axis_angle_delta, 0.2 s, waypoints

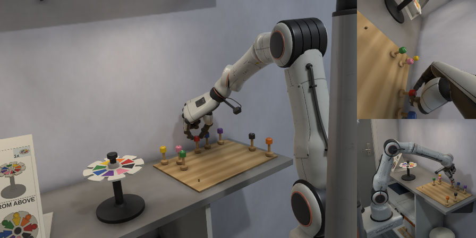R 686 -116 86, 45 -21 -87, 43 90 0, 6, tips 21 47 176, 22 87 178, 9 61 99, -14 57 88, -30 56 79. Base. Camera -257 548 469, 82 -51 -26, -55 -83 -10

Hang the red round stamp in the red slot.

position: -1.1 1.9 5.8; rotation: 0.21 0.98 -0.02 0.3; gripper: 0.0; thumb: 0.1 1.3 -0.3; index: 0.2 -1.2 -0.3; middle: 0.0 0.0 -0.6; ring: 0.0 0.1 -0.5; little: 0.0 0.1 -0.4
base: 0.0 0.0 0.0
